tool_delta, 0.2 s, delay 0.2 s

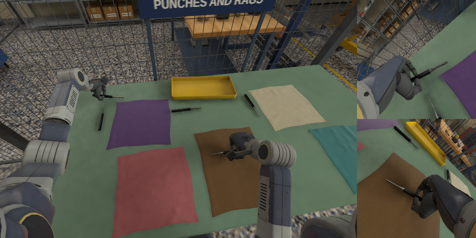R 225 593 292, 0 100 0, -13 0 99, 1, tips 18 35 107, 18 56 108, 6 44 64, -10 42 57, -22 42 52. L -383 575 590, 0 100 0, 6 0 -100, 2, tips 17 -34 107, 18 -57 108, 6 -44 64, -10 -42 57, -22 -41 52. Base. Head 0 52. Camera 1454, 0 79 61, 100 0 0

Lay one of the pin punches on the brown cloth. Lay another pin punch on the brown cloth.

R499500511500500500499t500504498i500495497m500500500r500500500l501499500 L500500500500500500498t500496498i501505497m500500500r500500500l501501501 B500500500
